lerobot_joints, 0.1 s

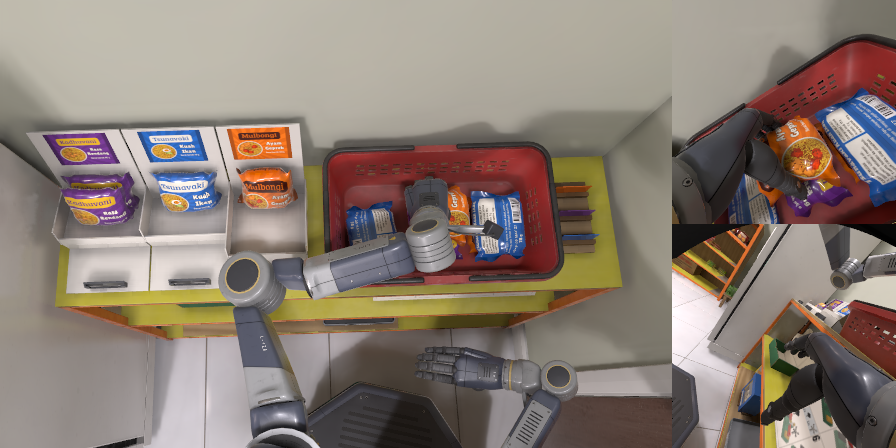R joints 71 -14 -50 100 54 -114 -100, 288 -49 727, -3 50 -87, -6 86 50, 96, tips 15 -12 123, 21 106 124, 4 106 125, -13 107 122, -28 104 102. L joints 21 78 -75 89 43 -87 78, 577 43 918, 4 -16 -99, -97 -23 0, 74, tips 16 11 123, 21 -80 126, 5 -76 125, -13 -75 122, -28 -77 109. Torso joints 493. Base. Camera 207 163 2061, 26 5 -96, 21 -98 0
{"right_j1.pos": 71.5, "right_j2.pos": -14.4, "right_j3.pos": -50.5, "right_j4.pos": 100.3, "right_j5.pos": 54.0, "right_j6.pos": -114.1, "right_j7.pos": -100.3, "right_grip.pos": 100, "right_thumb_x.pos": 15.0, "right_thumb_y.pos": -12.1, "right_thumb_z.pos": 123.1, "right_index_x.pos": 21.1, "right_index_y.pos": 105.7, "right_index_z.pos": 124.2, "right_middle_x.pos": 4.0, "right_middle_y.pos": 106.3, "right_middle_z.pos": 125.3, "right_ring_x.pos": -12.5, "right_ring_y.pos": 106.7, "right_ring_z.pos": 121.6, "right_little_x.pos": -28.2, "right_little_y.pos": 104.4, "right_little_z.pos": 102.2, "left_j1.pos": 21.3, "left_j2.pos": 77.5, "left_j3.pos": -75.4, "left_j4.pos": 88.9, "left_j5.pos": 42.6, "left_j6.pos": -86.7, "left_j7.pos": 77.5, "left_grip.pos": 77, "left_thumb_x.pos": 15.8, "left_thumb_y.pos": 11.0, "left_thumb_z.pos": 123.4, "left_index_x.pos": 20.8, "left_index_y.pos": -79.8, "left_index_z.pos": 125.5, "left_middle_x.pos": 4.5, "left_middle_y.pos": -76.5, "left_middle_z.pos": 124.7, "left_ring_x.pos": -12.6, "left_ring_y.pos": -74.7, "left_ring_z.pos": 121.7, "left_little_x.pos": -27.7, "left_little_y.pos": -77.4, "left_little_z.pos": 109.4, "t1.pos": 493.2, "forward.pos": 0.0, "left.pos": 0.0, "turn_left.pos": 0.0}

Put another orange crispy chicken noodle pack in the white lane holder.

{"right_j1.pos": 71.5, "right_j2.pos": -14.4, "right_j3.pos": -50.5, "right_j4.pos": 100.3, "right_j5.pos": 54.0, "right_j6.pos": -114.1, "right_j7.pos": -100.3, "right_grip.pos": 100, "right_thumb_x.pos": 14.9, "right_thumb_y.pos": -12.0, "right_thumb_z.pos": 123.1, "right_index_x.pos": 21.1, "right_index_y.pos": 105.6, "right_index_z.pos": 124.3, "right_middle_x.pos": 3.9, "right_middle_y.pos": 106.3, "right_middle_z.pos": 125.3, "right_ring_x.pos": -12.6, "right_ring_y.pos": 106.7, "right_ring_z.pos": 121.6, "right_little_x.pos": -28.2, "right_little_y.pos": 104.3, "right_little_z.pos": 102.2, "left_j1.pos": 21.3, "left_j2.pos": 77.5, "left_j3.pos": -75.4, "left_j4.pos": 88.9, "left_j5.pos": 42.6, "left_j6.pos": -86.6, "left_j7.pos": 77.5, "left_grip.pos": 63, "left_thumb_x.pos": 14.8, "left_thumb_y.pos": 5.0, "left_thumb_z.pos": 125.4, "left_index_x.pos": 20.8, "left_index_y.pos": -75.9, "left_index_z.pos": 125.5, "left_middle_x.pos": 4.5, "left_middle_y.pos": -75.1, "left_middle_z.pos": 124.6, "left_ring_x.pos": -12.6, "left_ring_y.pos": -72.3, "left_ring_z.pos": 121.6, "left_little_x.pos": -27.5, "left_little_y.pos": -73.9, "left_little_z.pos": 109.6, "t1.pos": 493.2, "forward.pos": 0.0, "left.pos": 0.1, "turn_left.pos": 0.0}
